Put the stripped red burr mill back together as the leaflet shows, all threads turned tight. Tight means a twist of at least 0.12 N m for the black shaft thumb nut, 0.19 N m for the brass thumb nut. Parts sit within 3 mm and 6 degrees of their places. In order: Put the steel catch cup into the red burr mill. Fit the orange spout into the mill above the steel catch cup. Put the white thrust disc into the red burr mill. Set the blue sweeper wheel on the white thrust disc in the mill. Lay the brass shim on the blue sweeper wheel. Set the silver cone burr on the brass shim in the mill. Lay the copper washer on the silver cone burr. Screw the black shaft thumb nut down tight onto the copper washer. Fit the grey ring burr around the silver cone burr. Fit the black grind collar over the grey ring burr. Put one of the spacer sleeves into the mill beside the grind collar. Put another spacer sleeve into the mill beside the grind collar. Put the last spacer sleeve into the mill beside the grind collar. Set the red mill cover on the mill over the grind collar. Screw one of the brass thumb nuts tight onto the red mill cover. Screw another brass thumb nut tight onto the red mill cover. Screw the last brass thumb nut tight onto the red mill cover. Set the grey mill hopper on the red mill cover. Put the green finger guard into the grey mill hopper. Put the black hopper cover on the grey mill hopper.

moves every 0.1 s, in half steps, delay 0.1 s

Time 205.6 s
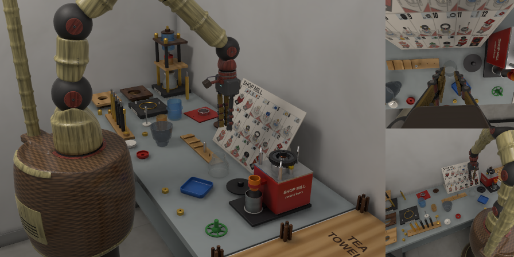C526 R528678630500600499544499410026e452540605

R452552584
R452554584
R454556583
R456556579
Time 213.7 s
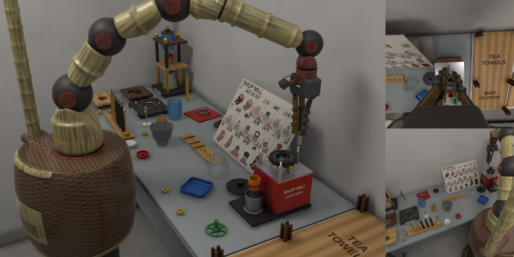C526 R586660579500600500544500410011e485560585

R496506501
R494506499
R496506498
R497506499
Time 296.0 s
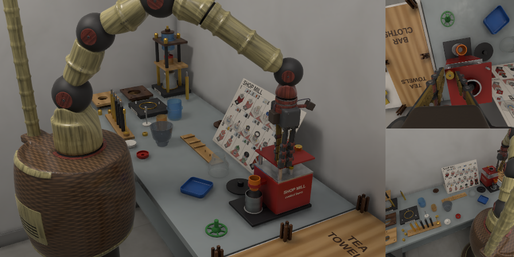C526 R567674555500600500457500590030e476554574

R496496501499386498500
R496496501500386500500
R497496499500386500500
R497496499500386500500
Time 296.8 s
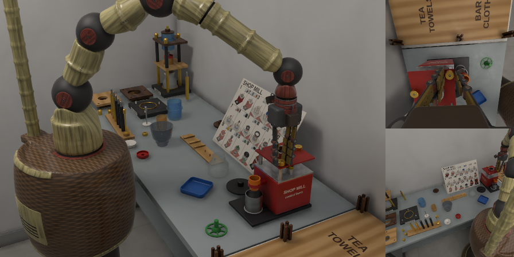C526 R567674555500600500410500457030e476554574

R497496499500386500500
R497496499500386500500
R497496499500386500500
R497496499500386500500
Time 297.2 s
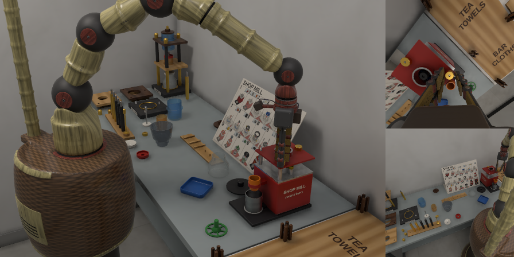C526 R567674555500600500481500402030e476554574

R497496499500386500500
R498496501500386500500
R498496501500388500500
R498496501500388500500
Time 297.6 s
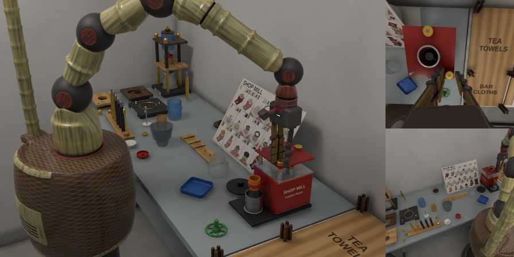C526 R567674555500600500560500420030e476554574

R496496501500386500500
R496496501500386500500
R496496501502386499500
R498496501502386499500
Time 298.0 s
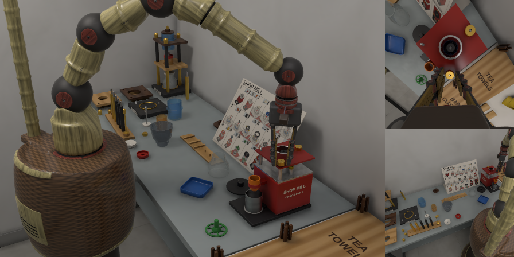C526 R567674555500600500600500490030e476554575

R497496499500386500500
R497496499499386498488
R497496502500386500500
R496496501500394500500
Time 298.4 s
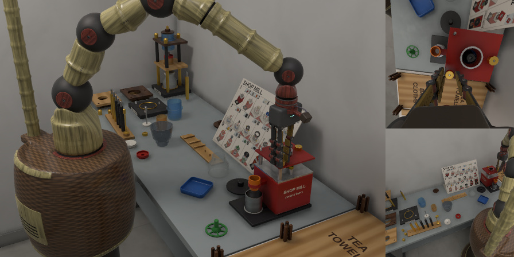C526 R567674555500600500581500559030e476554575

R496496501500432500500
R497496499502474499500
hold
hold
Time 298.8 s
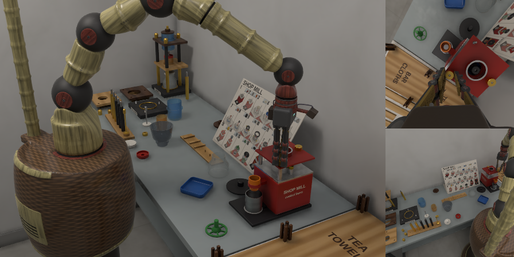C526 R567674556500600500541500591024e476554575

hold
R497496499500500500492
hold
hold
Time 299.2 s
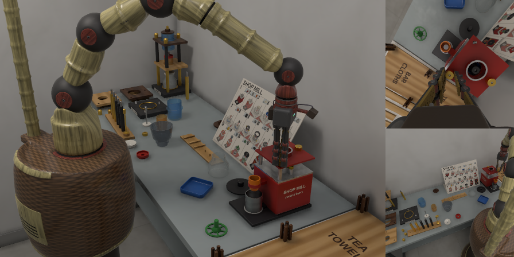C526 R567674555500600500541500591023e476554574

R497496499499546498500
R497496499499594498500
R497496499500614500500
R497496499500614500500
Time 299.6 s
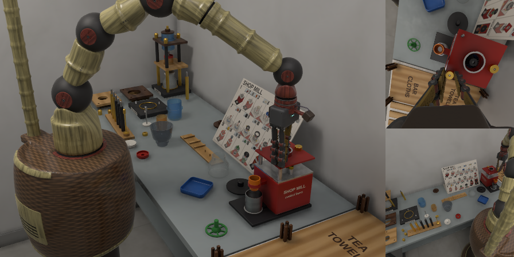C526 R567674555500600500568500573023e476554574

R497496499500614500500
R497496499500614500500
R497496499500614500500
R497496499500614500500
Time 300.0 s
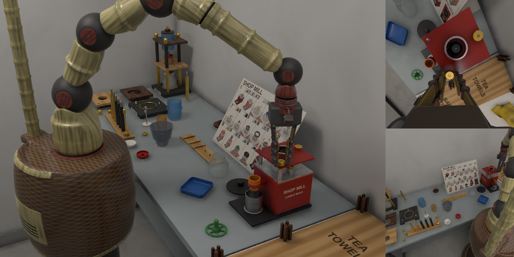C526 R567674555500600500599500488023e476554574

R497496499500614500500
R497496499500614500500
R497496499500614500500
R497496499500614500500
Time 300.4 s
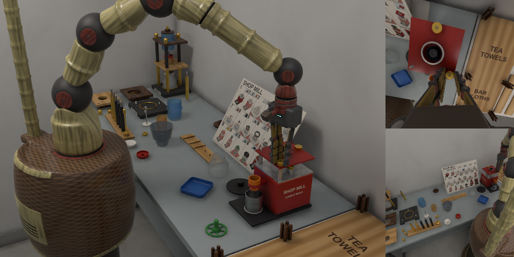C526 R567674555500600500558500418023e476554574

R497496499500614500500
R497496499500614500500
R497496499500614500500
R497496499500614500500
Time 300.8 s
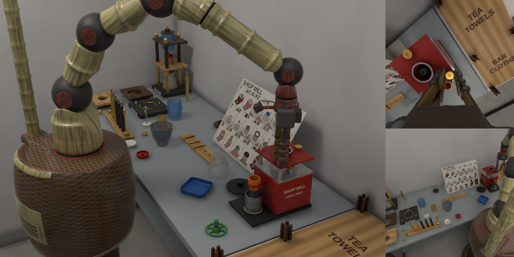C526 R567674555500600500478500402023e476554574

R497496499499614498500
R497496499499614498500
R497496499500614500500
R497496499500614500500
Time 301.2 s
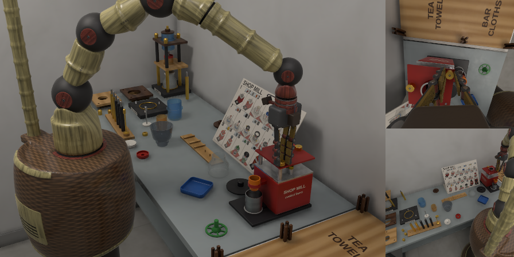C526 R567674555500600500419500442023e476554574

R497496499500614500500
R496496501499614498500
R497496499499614498500
R497496499500614500500
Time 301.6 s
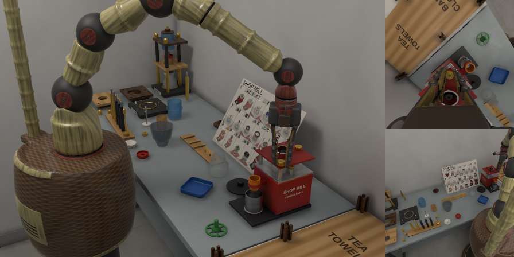C526 R567674555500600500405500531023e476554574

R497496499500614500500
R497496499500614500510
R497496499500614500507
R497496499500600500500
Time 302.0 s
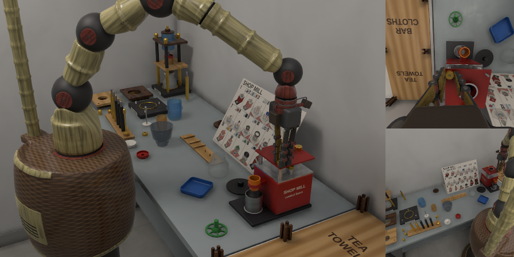C526 R567674555500600500459500591023e476554574

R497496499500522500500
R496496501500438500500
R497496502500396500500
R496496501500388500500
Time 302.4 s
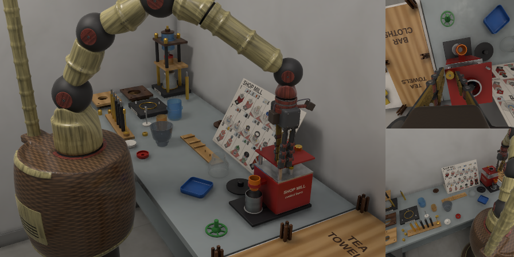C526 R567674555500600500458500591030e476554574

R496496501500388500500
R497496499500388500500
R497496499500388500500
R497496499500388500500
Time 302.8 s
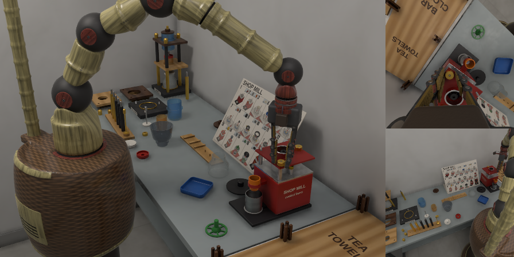C526 R567674555500600500405500531030e476554574

R497496499500388500500
R497496499500388500500
R497496499502388499500
R497496499502386499500
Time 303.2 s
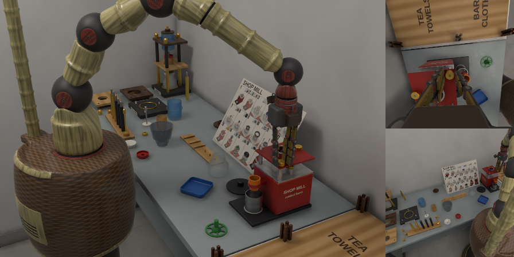C526 R567674555500600500413500451030e476554575

R496496498500386500500
R497496499500388500500
R497496499500388500500
R497496499500388500488
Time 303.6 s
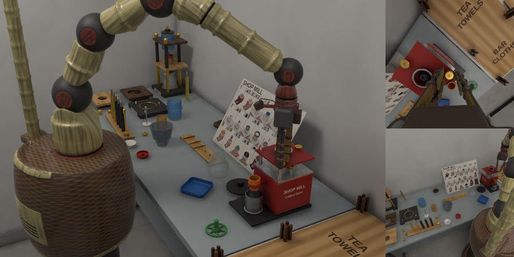C526 R567674555500600500476500403030e476554574

R497496499500388500500
R498496501500396500500
R497498502499434498500
R496498501499474498500
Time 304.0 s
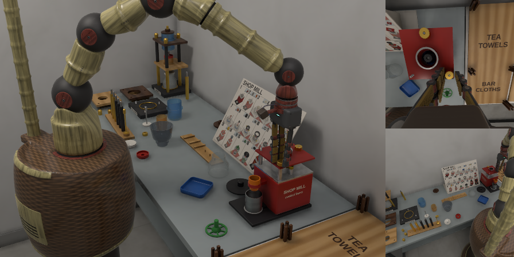C526 R567674555500600500550500414026e477554574

R496496498
hold
R496496498500502500492
hold
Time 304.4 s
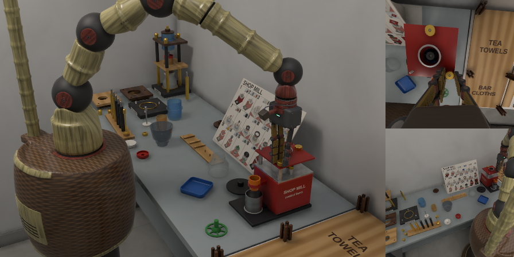C526 R567674555500600500555499416023e476554575

hold
R497496499500540500500
R497496499500580500500
R497496499500598500500
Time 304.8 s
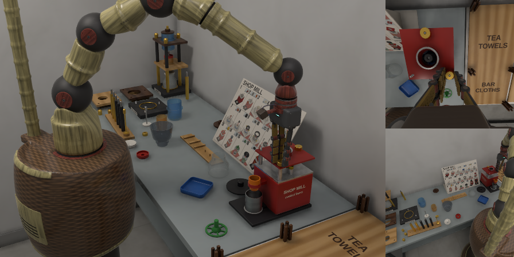C526 R567674555500600500538500407023e476554574

R497496499500598500500
R496496501500598500500
R496496501500598500504
R496496501500598500500
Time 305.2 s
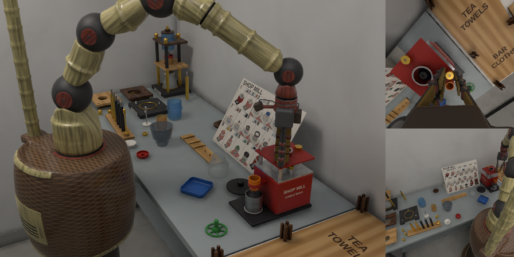C526 R567674555500600500467500406023e476554574

R496496501500600500490
R496496501500600500500
R496496501499598498500
R496496501499590498500
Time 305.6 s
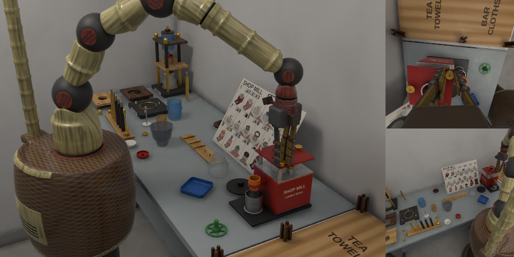C526 R567674555500600500417500444023e476554574

R497496502500584500500
R497496502500572500500
R497496499500558500500
R497496499502544499500
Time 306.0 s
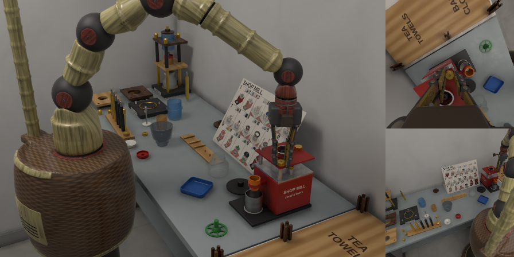C526 R567674555500600499400500506023e476554575

R497496499502532499500
R497496499500518500500
hold
hold
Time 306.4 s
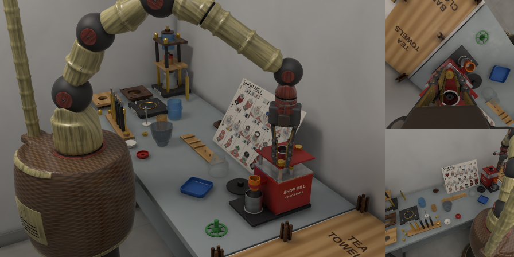C526 R567674556500600500403500525023e476554574

R497496499499516498500
R497496499499530498500
R497496499500532500500
R497496499500526500500
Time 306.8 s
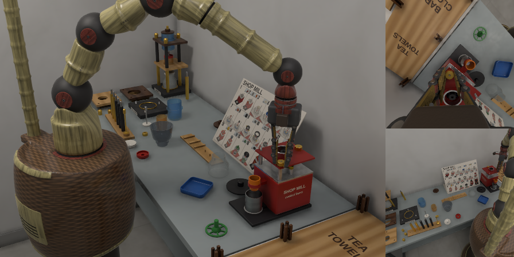C526 R567674556500600500407500537023e476554575

hold
R497496499500506500500
hold
hold
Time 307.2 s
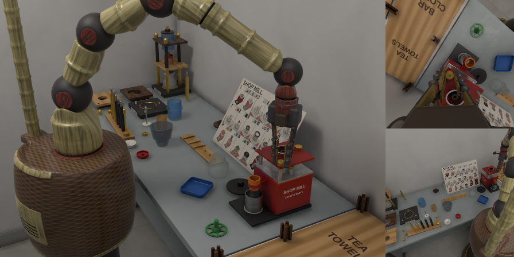C526 R567674556500600500411500545023e476554575

R496496501500508500500
R496496501500514500500
R496496501500514500500
R496496501500512500500
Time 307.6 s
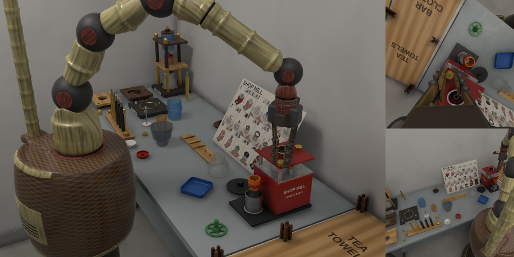C526 R567674556500600500414500550023e476554575

hold
hold
R496496501500508500500
R496496501500514500500
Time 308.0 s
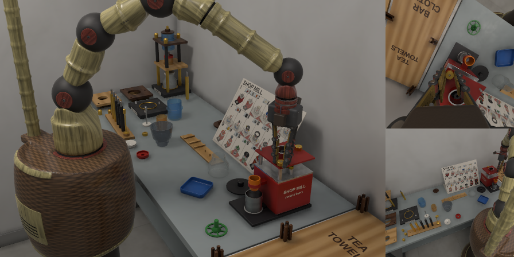C526 R567674556500600500416500554023e476554575

R496496501500516500500
R496496501500512500500
hold
R497496499500504500500
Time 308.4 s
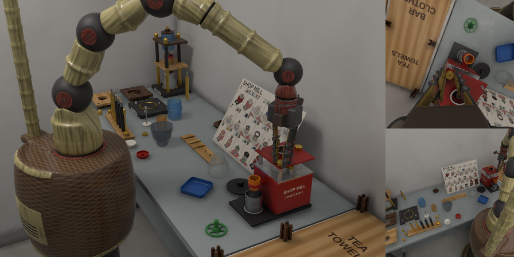C526 R567674556500600500421500561023e476554575

hold
hold
R497496499500508500500
R497496499500514500500
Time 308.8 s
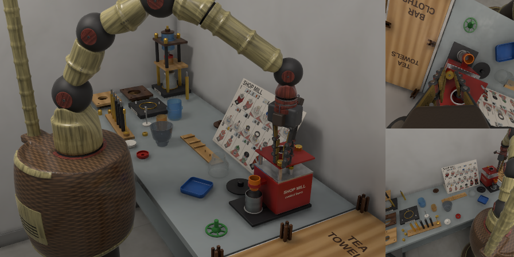C526 R567674556500600500422500562023e476554575

R497496499500514500500
R497496499500512500500
R496496501499508498500
hold
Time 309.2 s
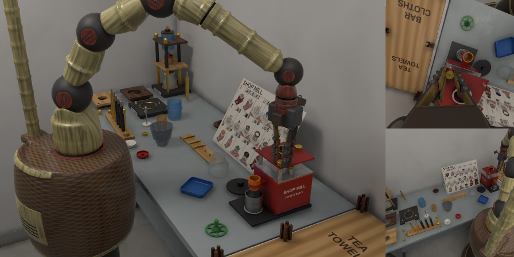C526 R567674556500600500427500568023e477554575

R496496501500502500500
hold
hold
R497496499500502500510
R497496499500502500507
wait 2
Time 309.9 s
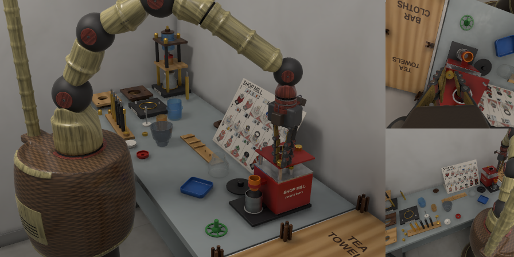C526 R567674556500600499428500570023e476554575

hold
hold
R496496501
hold
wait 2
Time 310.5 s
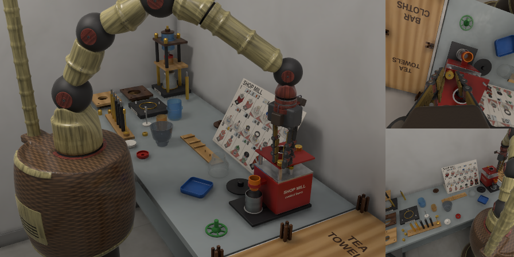C526 R567674556500600500429500570030e476554575

R497484499
R496470501500498500508
R489458512
R474456526500496500500
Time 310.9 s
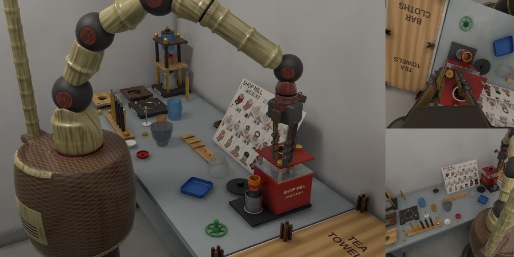C526 R566670556500600499428500570030e475553575

R460462548500490500500
R446472564500484500500
R434482579500474500500
R429488585500466500500
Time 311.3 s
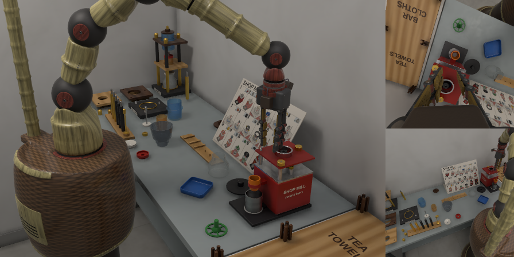C526 R559664565500600499424501565038e467546580

R425492587501458502500
R427496586501452502500
R427498586501448502500
R426500589501448502500
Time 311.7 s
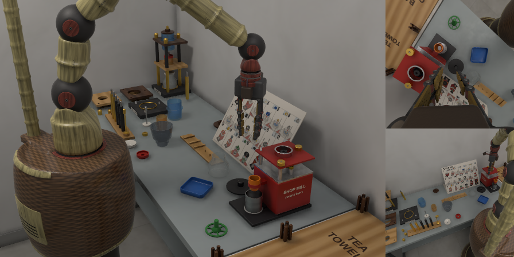C526 R543663586501600499406501535038e455538588

R426502589501448502500
R426502589501448502500
R428502587503446501500
R425504587503446501500
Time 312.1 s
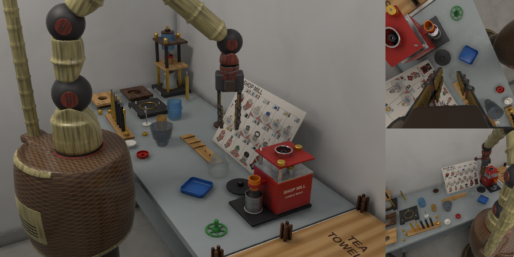C526 R528664605501600499400501498038e444534594

R425506587501448502500
R426506589501448502500
R429508589501448502500
R428510587502446503500
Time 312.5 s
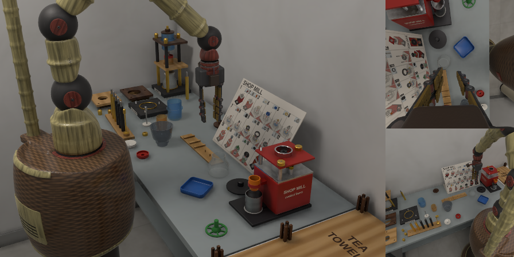C526 R513666623501600499408501460038e435531599

R428512587502446503500
R428512587503446501500
R428512587503448501500
R428514587501448502500
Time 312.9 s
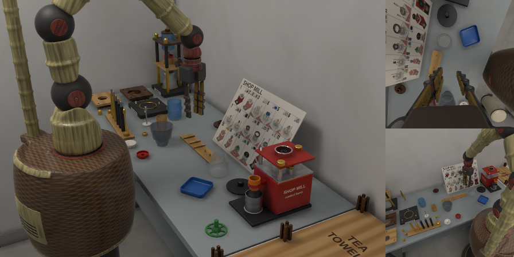C526 R498669642501600499431500428038e429531604

R428516587501448502500
R430518586504446502500
R430518586504446502500
R430520586501448502500
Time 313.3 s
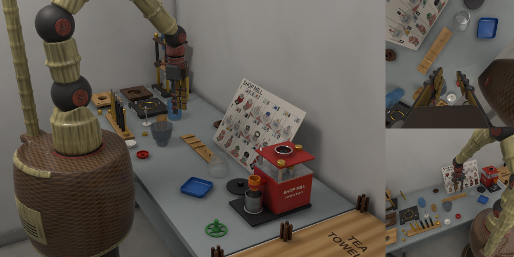C526 R483673661501600499463500407038e426531610

R430522586501448502500
R431526585504446502500
R433528584504446502500
R433530584501448502500
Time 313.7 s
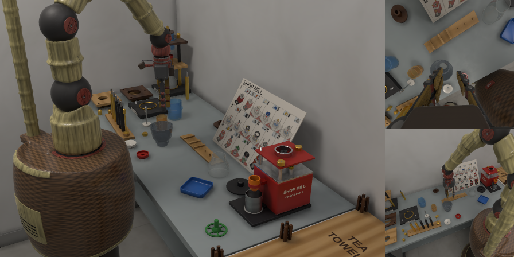C526 R470678677501600499496499400038e425534619

R432536583501448502500
R434542581504448502500
R438550576504452502500
R443558570503456501500
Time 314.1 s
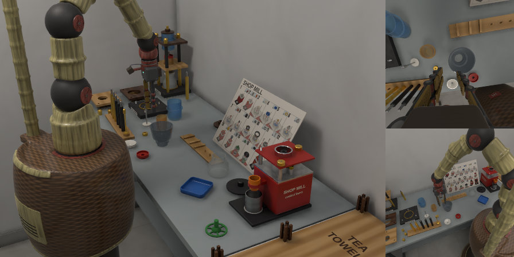C526 R454687697501600499538499408038e423539632

R456568557501464502500
R468576542501474502500
R482578524503482501500
R492570510503488501500
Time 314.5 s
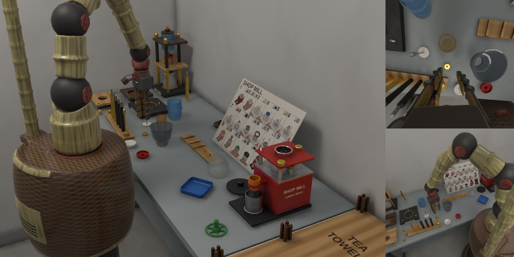C526 R446700707501600498558498418038e423549647

R498550501
R502532499
R502514499503500501500
hold
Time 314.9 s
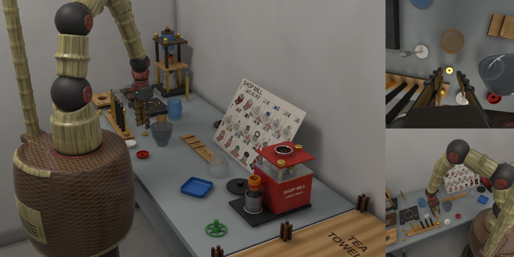C526 R445713709500600499562499421038e424556654

hold
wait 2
R502498496
hold
R502496496
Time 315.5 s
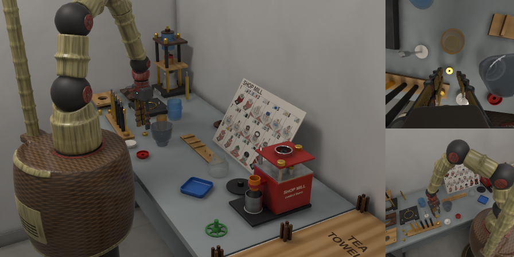C526 R445713709500600500562500422038e425556654

hold
R501496497
hold
R499506498
R500522500
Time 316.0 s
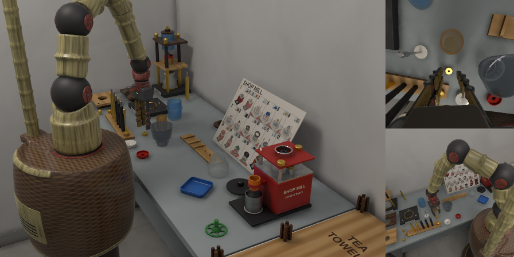C526 R445713709500600500562500422038e425556654

R500534500
R500534500
R500524500
R501514497
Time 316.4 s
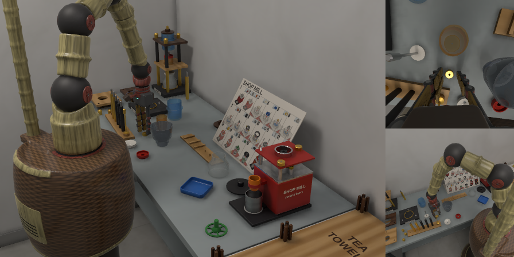C526 R445720709500600499562500422038e426561658

R499506496502500499480
hold
R501498497
hold
